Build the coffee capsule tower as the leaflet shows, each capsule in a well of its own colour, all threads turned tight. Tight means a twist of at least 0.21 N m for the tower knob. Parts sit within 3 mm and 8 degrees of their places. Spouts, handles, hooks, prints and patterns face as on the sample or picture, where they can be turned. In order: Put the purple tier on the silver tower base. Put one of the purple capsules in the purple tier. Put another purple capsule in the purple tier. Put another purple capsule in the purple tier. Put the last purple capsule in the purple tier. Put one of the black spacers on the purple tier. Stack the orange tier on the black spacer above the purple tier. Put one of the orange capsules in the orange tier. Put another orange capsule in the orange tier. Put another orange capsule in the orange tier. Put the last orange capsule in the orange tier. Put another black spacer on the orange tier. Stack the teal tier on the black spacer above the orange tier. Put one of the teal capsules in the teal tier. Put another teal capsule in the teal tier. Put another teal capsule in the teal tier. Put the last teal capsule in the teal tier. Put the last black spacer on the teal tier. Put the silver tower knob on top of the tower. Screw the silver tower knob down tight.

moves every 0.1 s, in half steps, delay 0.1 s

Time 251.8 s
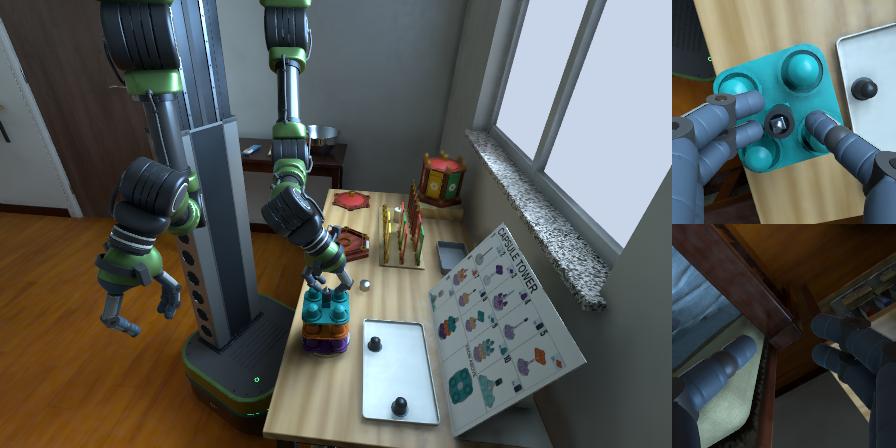C532 R421615362500600501558499582038t500472645i512527647m488527647e405607443 L497635407508596527591504459028t500524646i512478647m488478646e467588485

R618510564501480496500 L558464588496474501500
R623512567503480495500 L569468601496470501500
R623514567502478493500 L574470608496468501500
R623516567502478493500 L575470612496466501500
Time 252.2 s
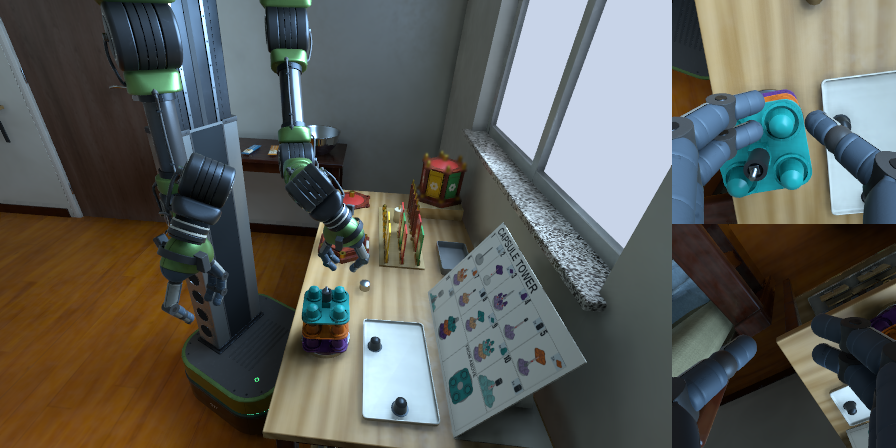C532 R440617372502600501549498587038t500472645i512527647m488527647e405607446 L506629421503597525596504473028t500524646i512478647m488478646e471593493

R623518567502478493500 L575470614496466499500
R623518567500478494500 L576472616496466499500
R621518568500476494500 L578474615496466499500
R623518567502476493500 L578476615496468499500
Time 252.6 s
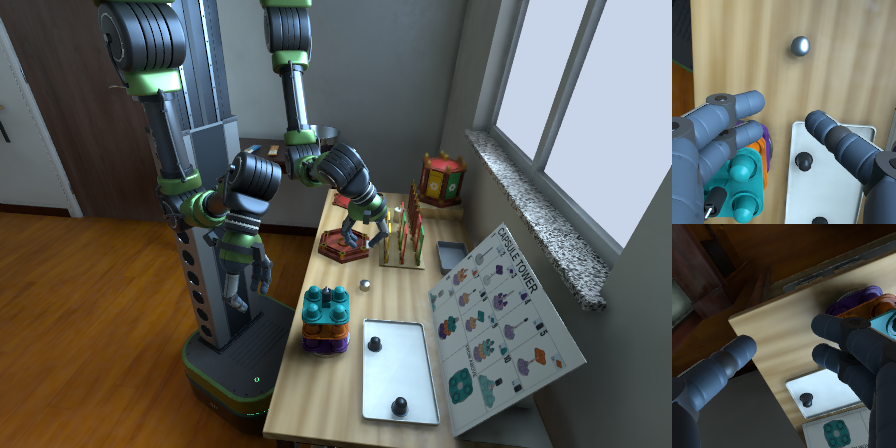C532 R460620382504600502537497593038t500472645i512527647m488527647e406607445 L519624439498598522600504492028t500524646i512478647m488478646e475598503

R623516567502478493500 L579478613496468499500
R624516569503480495500 L581480612495470497500
R621516572503480495500 L581480612497470497500
R618518577501482497500 L581480612496470495500
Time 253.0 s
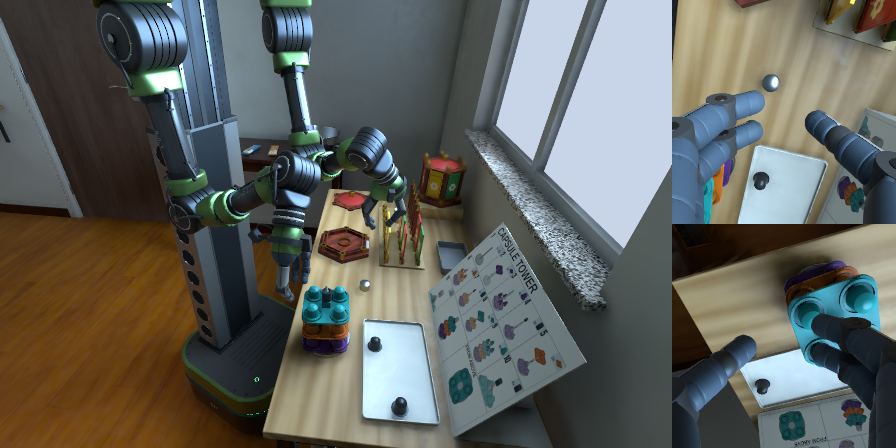C532 R481623393507600503525495597038t500472645i512527647m488527647e412607443 L532621457495598518599504510028t500524646i512478647m488478646e478601512

R611522581502482499500 L579482613496470495500
R605528588500484500500 L581482612494470496500
R596538593501486502500 L581482612494470496500
R587548598499488503500 L581482612496470495500
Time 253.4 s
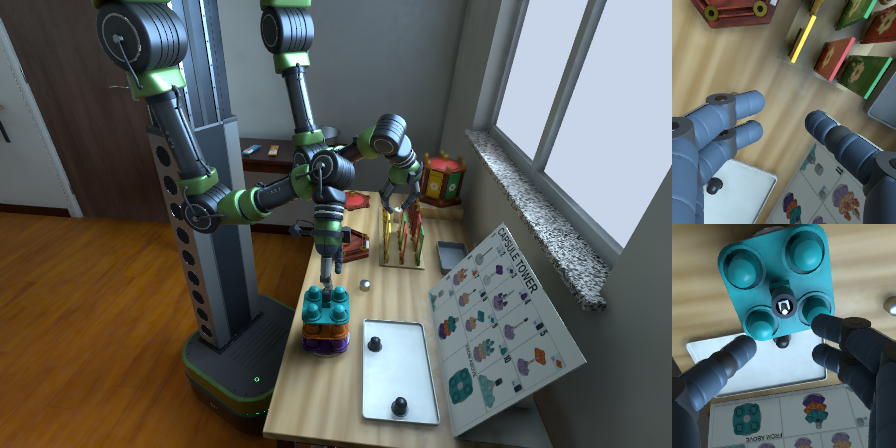C532 R499627407506600504515495599038t500472645i512527647m488527647e421605443 L546618475494599514596502526028t500524646i512478647m488478646e481603519

R575558602499488503500 L577482607496470495500
R565570601499488503500 L570484599496472495500
R554578600499488503500 L559486584496478495500
R546584601499490503500 L543488562498484494500
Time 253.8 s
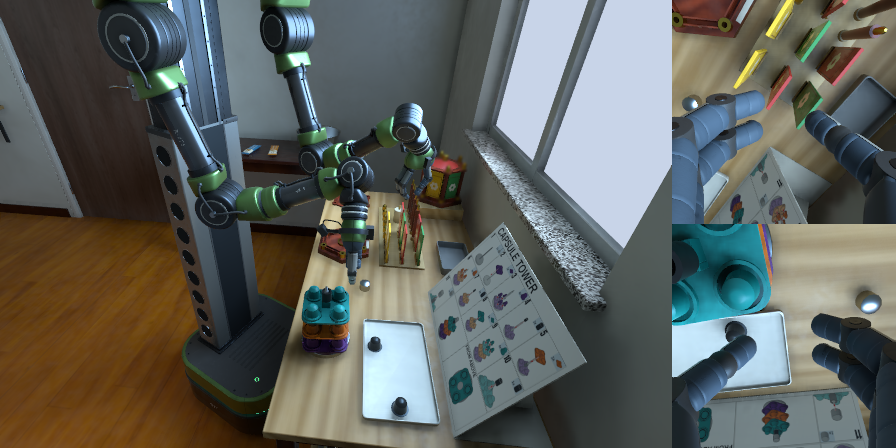C532 R512637423503600503509496600038t500472645i512527647m488527647e428604446 L559615492494599510591501542028t500524646i512478647m488478646e485603523

R540586603499490503500 L528492539499490496500
R537584606497490503500
R534580603497490503500
R532576597496490501500
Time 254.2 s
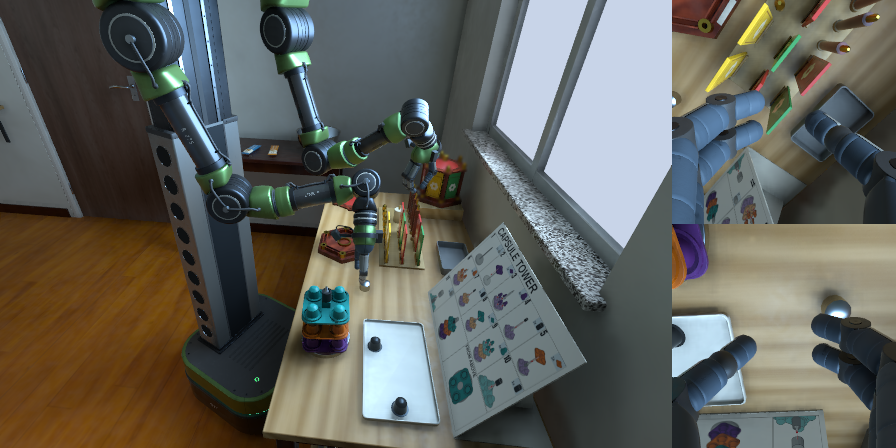C532 R519652440501600502503498600038t500472645i512527647m488527647e432602450 L564614499495599509588500547028t500524646i512478647m488478646e487602525

R524566579498492501500
R516552554
R507534529500498500500
hold
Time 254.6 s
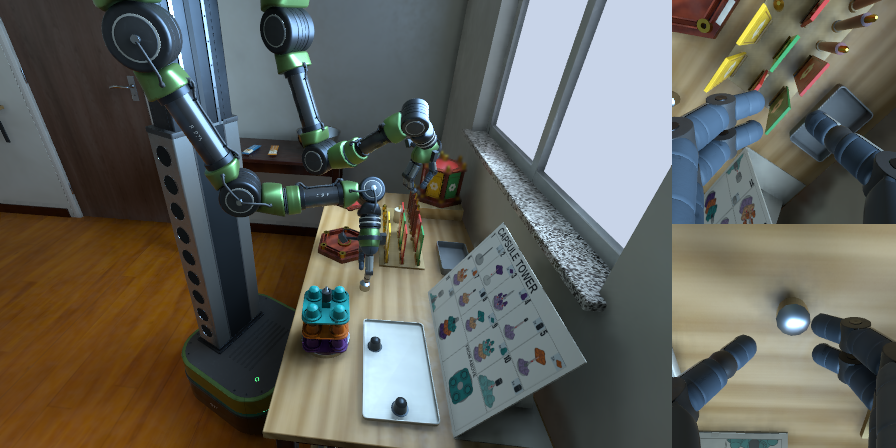C532 R523662452500600500499500600038t500472645i512527647m488527647e438600454 L564614499495599509588500547028t500524646i512478647m488478646e488602525

hold
R498500501
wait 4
L495498497
R499498498
L495498497
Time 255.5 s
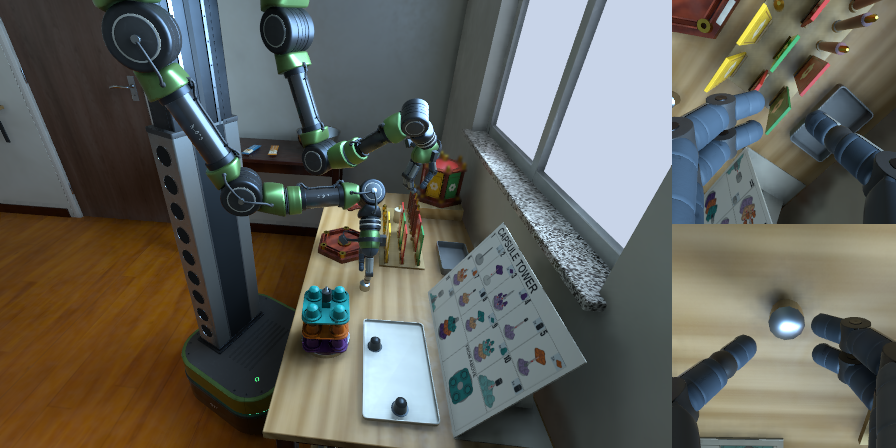C532 R524664453500600500499500600038t500472645i512527647m488527647e439600455 L564614499495599509588500547028t500524646i512478647m488478646e487602525

hold
hold
R496508501
R494520502
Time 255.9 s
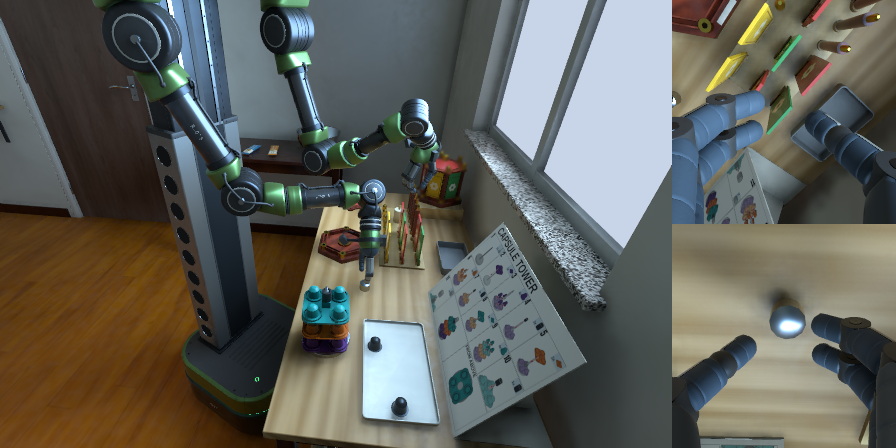C532 R524664453500600500499500600038t500472645i512527647m488527647e439600455 L563614499495599509588500547028t500524646i512478647m488478646e487602525

R494536502
R494546502
R496544501
R496534499
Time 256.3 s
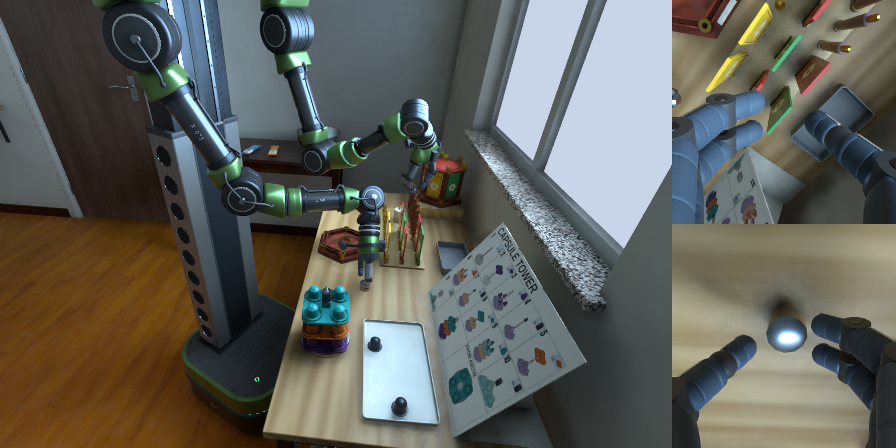C532 R523670453500600500499500600038t500472645i512527647m488527647e439600455 L563614499495599509588500547028t500524646i512478647m488478646e487602525

R497520499
hold
hold
hold
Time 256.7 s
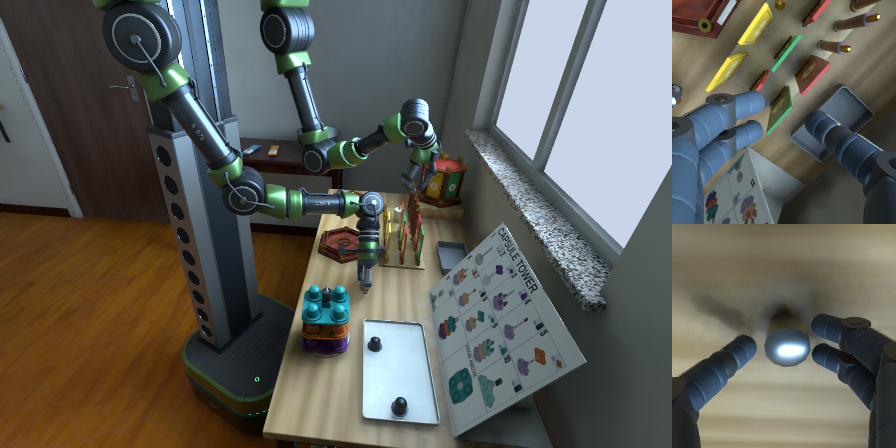C532 R523673453500600500499500600038t500472645i512527647m488527647e440599455 L563614499495599509588500547028t500524646i512478647m488478646e487602525

hold
Rt500505500i500494500m500495500
hold
Rt500505500i500494500m500495500
Rt500505500i500494500m500495500
Rt500505500i500494500m500499500
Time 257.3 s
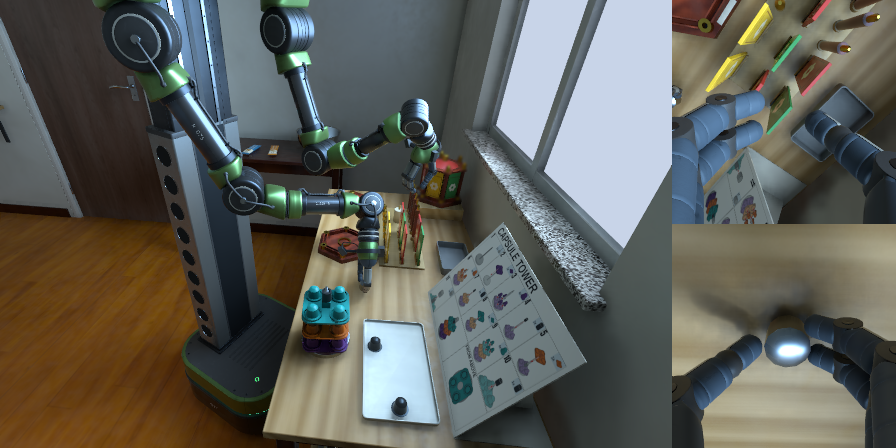C532 R523673453500600500499500600029t500476645i512522647m488523647e440599455 L563614499495599509588500547028t500524646i512478647m488478646e487602525

Rt500501500i500499500m500499500
Rt500503499i500497499m500497499
R498500501t500506498i500495498m500493498
R498496501m500494498
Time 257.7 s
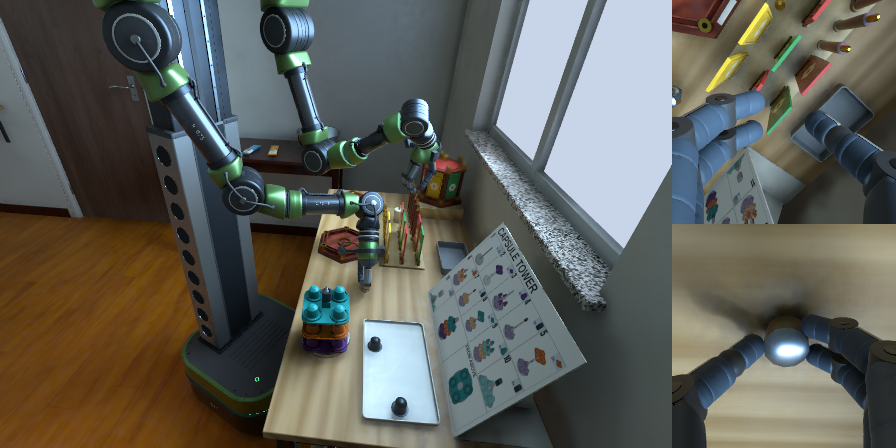C532 R523673453500600500499500600026t500478646i512520647m488522647e440599455 L563614499495599509588500547028t500524646i512478647m488478646e487602525

R498488501t500507498i500494498
R498482501m500494499
R498476501
R497480499
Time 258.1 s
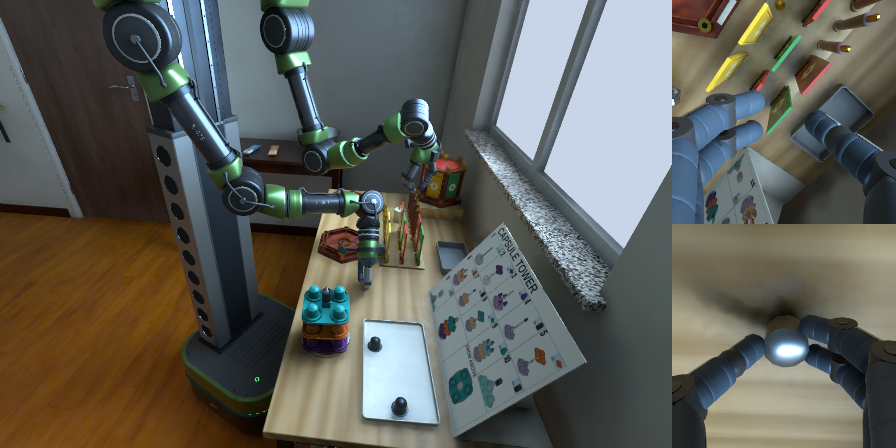C532 R523672453500600500499500600025t500479645i512519647m488521647e440600455 L563614499495599509588500547028t500524646i512478647m488478646e487602525

R497484499t500508497i500494498m500494498
Ri500493498m500493498
Rt500509497
R498498501
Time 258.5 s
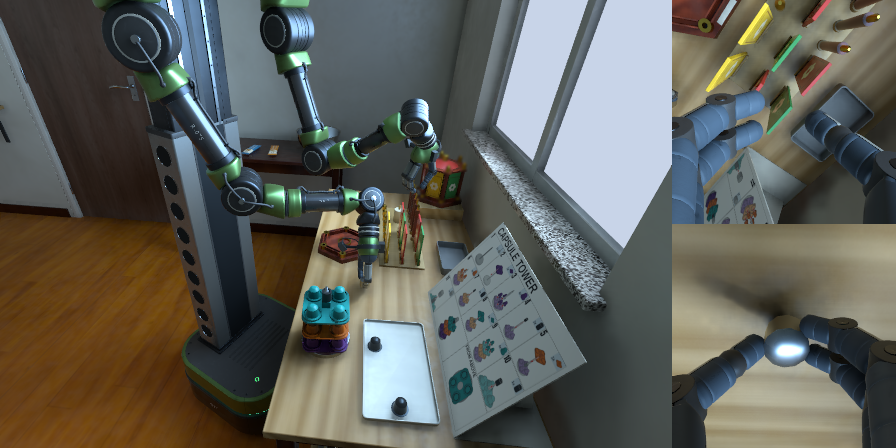C532 R523670453500600500499500600024t500479645i512519647m488521647e439600455 L563614499495599509588500547028t500524646i512478647m488478646e487602525

hold
R498498501
R498490501e502492499 L498490501e502492499
R498478501e502480499 L497478499e501480497
R497460499e502464499 L497460499e501464497
R497446499e500452500 L496446499e503452497
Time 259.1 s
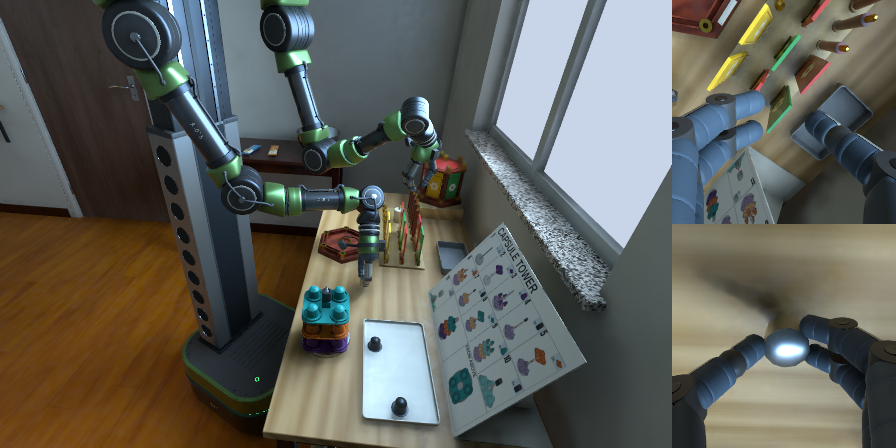C532 R523668453500600500499500600024t500479645i512519647m488521647e439599455 L563612499495599509588500547028t500524646i512478647m488478646e487601525

R497434499e500446500 L496434501e505444496
R498432501e500444500 L496434501e505442496
R498438501e502444499 L498438501e505442496
R498442501e503444501 L497442499e503444497
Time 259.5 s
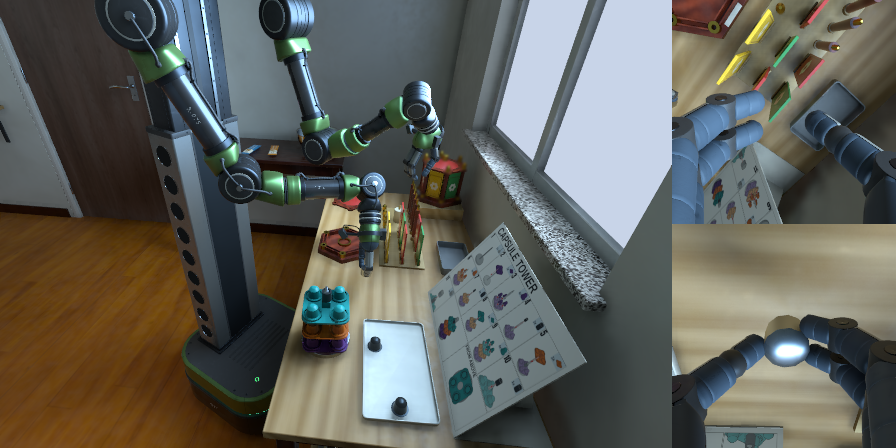C532 R523658453500600500499500600024t500479645i512519647m488521647e439591455 L563602499495599509588500547028t500524646i512478647m488478646e488593525

R497446499e502444499 L497446499e501444497
R497444499e502444499 L497444499e501444497
R497444499e502444499 L498444501e502444499
R498444501e503444501 L498444501e502444499
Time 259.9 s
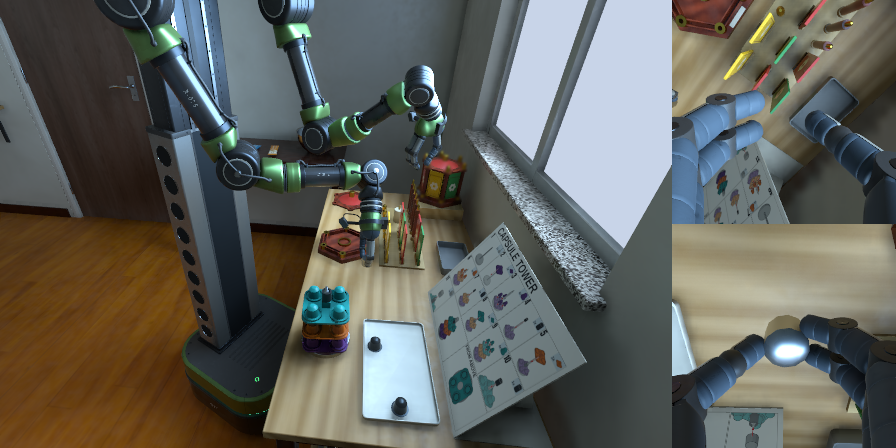C532 R523649453500600500499500600024t500479645i512519647m488521647e439582455 L563593499495599509588500547028t500524646i512478647m488478646e488584525

R498444501e503444501 L498444501e502444499
R498448501e503444501 L496448499e500446500
R498456501e504444501 L496458499e496448501
R497472499e504460501 L496472499e496462501
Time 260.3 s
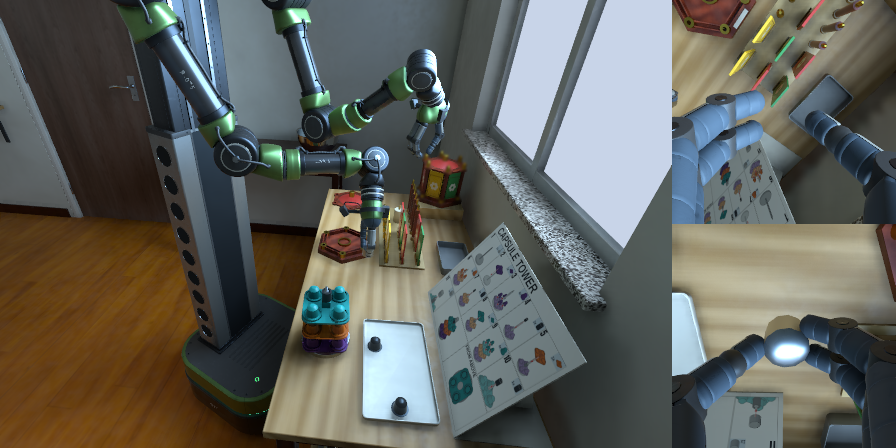C532 R523640453500600500499500600024t500479645i512519647m488521647e439573455 L563584499495599509588500547028t500524646i512478647m488478646e488575525

hold
hold
hold
R496494489500496500500
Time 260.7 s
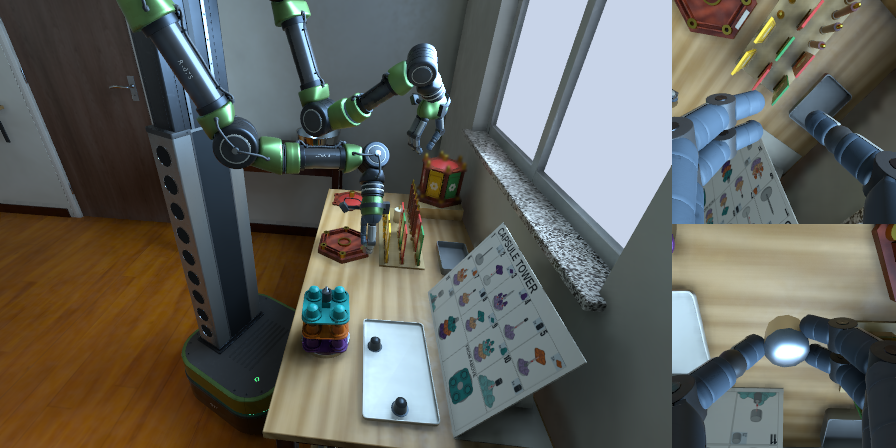C532 R523638453500600500499500600024t500479645i512519647m488521647e439568455 L563582499495599509588500547028t500524646i512478647m488478646e487570525

R493492473500490500500t500508498m500492498
R489488441502480499500
R486484412504472499500
R483480385504464499500
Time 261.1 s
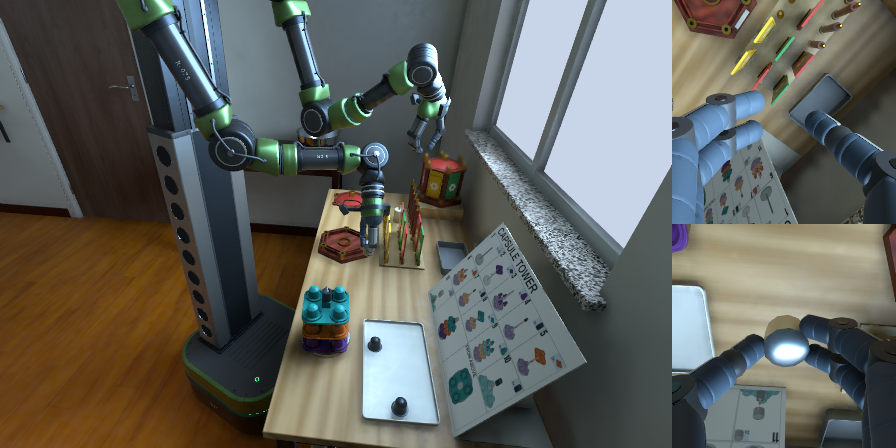C532 R523637447499600501492499600024t500479645i512519647m488521647e437569454 L563582499495599509588500547028t500524646i512478647m488478646e487570525

R483478371504460499500
R482476361504456499500
R477476360504454499500
R466474366502454499500
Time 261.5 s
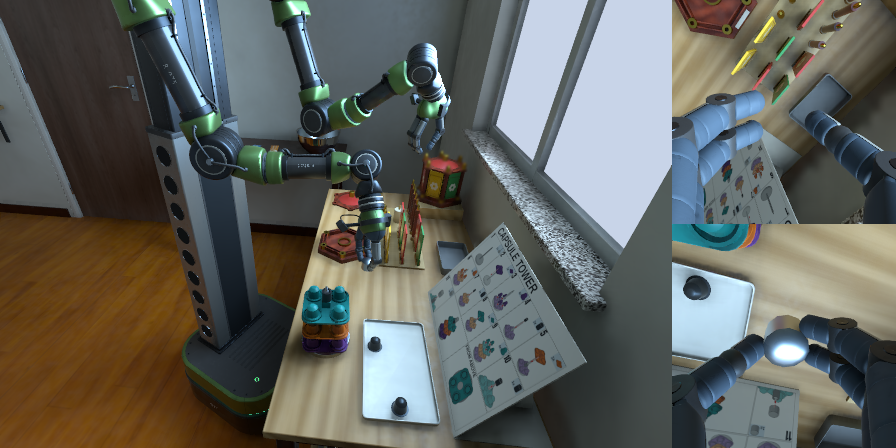C532 R520634426499600504469496595024t500479645i512519647m488521647e430571447 L563582499495599509588500547028t500524646i512478647m488478646e487570525

R451474377501452497500
R435474399499452498500
R426474423497450497500
R421474459495450497500
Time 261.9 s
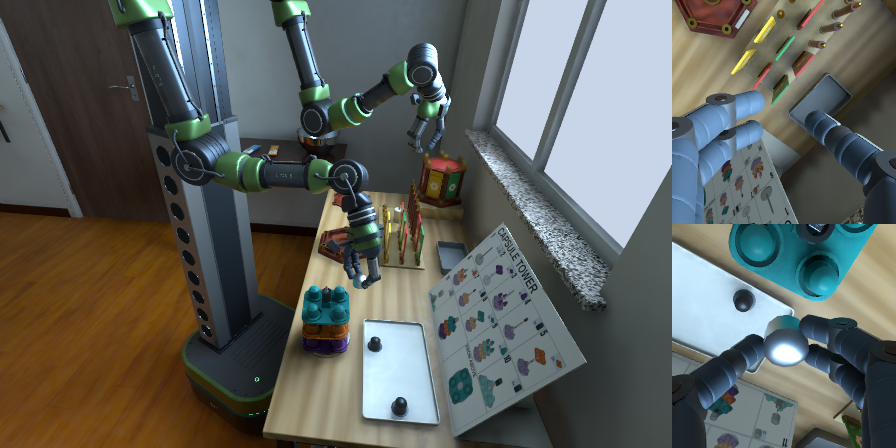C532 R513630407498600505445495583024t500479645i512519647m488521647e422573443 L563582498495599509588500547028t500524646i512478647m488478646e487570525

R422474488494452496500
R430476504492454496500
R441478511492458496500
R455490511495468497500
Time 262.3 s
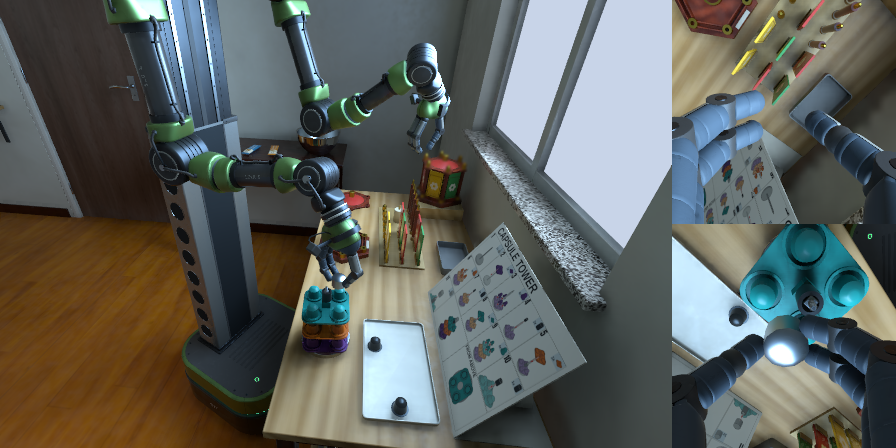C532 R500626404500600502425499566024t500479645i512519647m488521647e408575446 L563582499495599509588500547028t500524646i512478647m488478646e487570525

R471504507497478499500
R484508503
hold
R496500501
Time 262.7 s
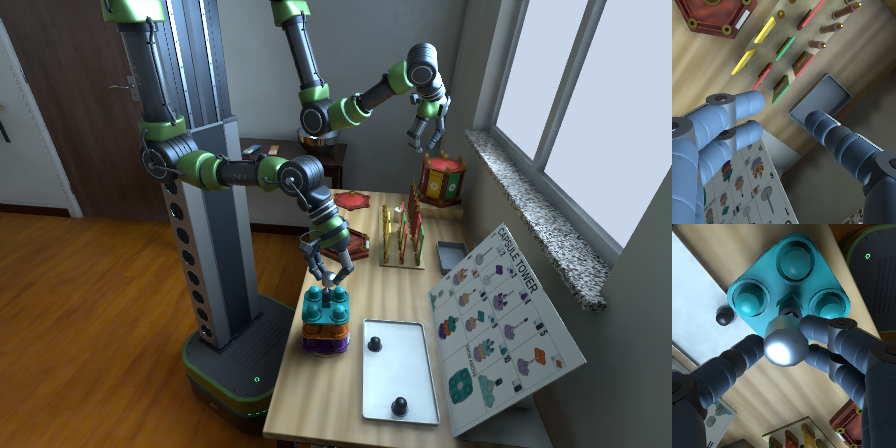C532 R496626405501600500417501556024t500479645i512519647m488521647e402575449 L563582499495599509588500547028t500524646i512478647m488478646e487570525

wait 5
R499498503
hold
hold
hold
R496504501
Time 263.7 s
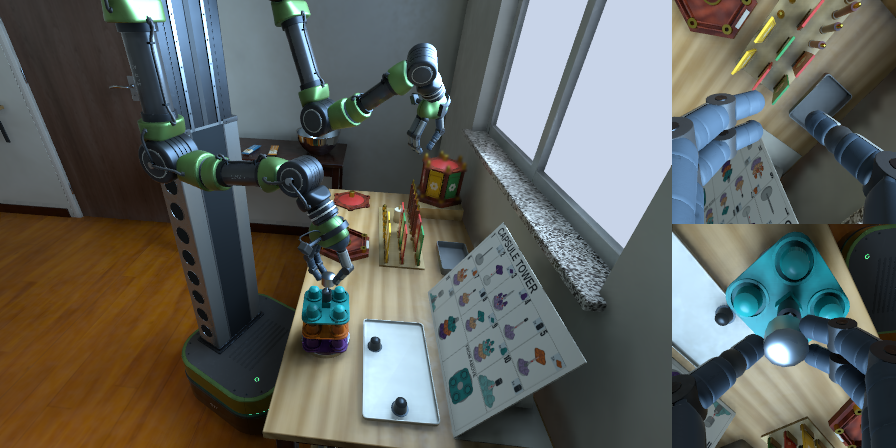C532 R496626405501600500417500556024t500479645i512519647m488521647e401575449 L563582498495599509588500547028t500524646i512478647m488478646e487570525

R494510502
R492516502
R493518504
R495520504
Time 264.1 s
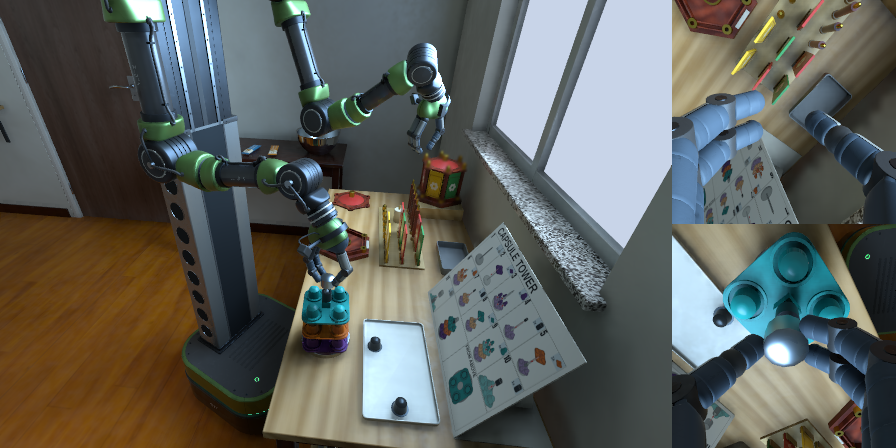C532 R495628405501600500417501556024t500479645i512519647m488521647e401575449 L563582498495599509588500547028t500524646i512478647m488478646e487570525

R497518503
R498516501
R498512501500504500500
R498508501500520500500
